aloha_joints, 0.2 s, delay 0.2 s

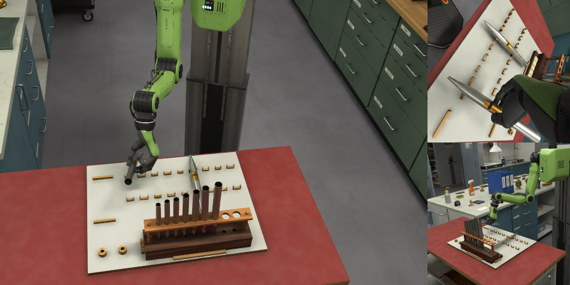R joints 16 -5 93 -84 -103, 558 -158 1029, 48 -52 -70, 8 83 -56, 17, tips 15 30 124, 24 62 125, 7 62 126, -10 36 64. Torso joints 939. Base. Camera 1584 240 2167, -72 -10 -68, -20 98 6
[0.278, -0.084, 1.632, -1.461, -1.804, 0.18, 0.015, 0.030, 0.124, 0.024, 0.062, 0.125, 0.007, 0.062, 0.126, -0.010, 0.036, 0.064, 0.939, 0.000, 0.000, 0.000]

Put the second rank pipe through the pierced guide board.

[0.280, -0.086, 1.629, -1.461, -1.804, 0.02, 0.018, 0.056, 0.114, 0.022, 0.051, 0.121, 0.006, 0.048, 0.120, -0.010, 0.035, 0.064, 0.939, 0.000, 0.000, 0.052]
